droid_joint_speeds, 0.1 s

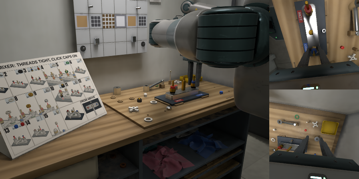R joints 94 33 -80 60 -93 103 -156, 758 -327 209, 0 0 -100, 5 -100 0, 49. L joints 88 -17 -92 57 -90 88 -11, 593 -237 76, -1 0 -100, 100 7 -1, 36. Torso joints 650. Base. Camera -225 639 398, 81 -50 -29, -53 -85 0

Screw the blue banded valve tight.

[-0.03, 0.01, 0.00, 0.02, -0.01, -0.03, 0.01, 0.62, -0.08, -0.06, 0.05, -0.08, -0.14, 0.09, 2.06, 0.72, 0.023, 0.000, 0.000, 0.00]
